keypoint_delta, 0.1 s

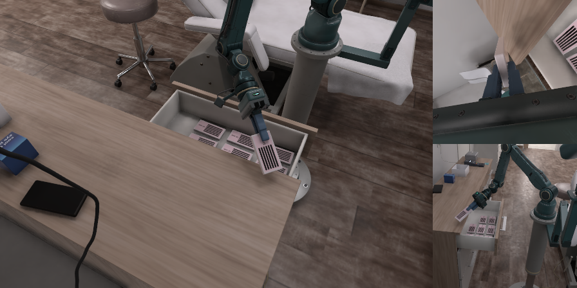R 127 626 520, 30 47 -83, -14 88 45, 12. Camera 851, 0 78 62, 100 0 0

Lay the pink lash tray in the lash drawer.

R489490530465520500471510500
